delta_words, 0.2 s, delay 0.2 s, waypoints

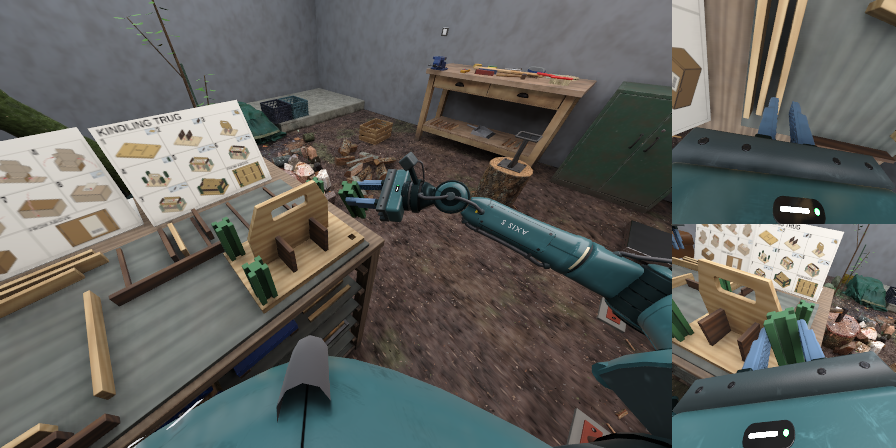R 45 313 444, -87 25 43, 33 -34 88, 37. L -715 377 222, 1 100 0, 72 -1 -70, 17. Base. Head -6 43. Camera 489, 0 68 73, 100 0 0

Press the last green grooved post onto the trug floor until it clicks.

R right 1 down 13 near 4 tipnear 3 cw 9 tipleft 9 close 10 L away 1 tipaway 0 B500500500
